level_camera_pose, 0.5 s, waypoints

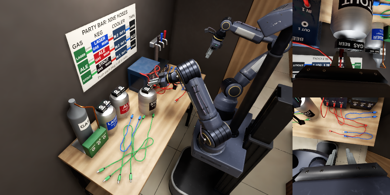R 428 596 1074, -25 97 8, 31 0 95, 31. L 36 734 941, -88 42 22, -24 0 -97, 14. Base. Camera 1759, 0 68 73, 100 -1 0
R607649519475597508531500595031 L509683485412542522476500403014 B500500500

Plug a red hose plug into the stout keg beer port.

L509685485413544521476500403000
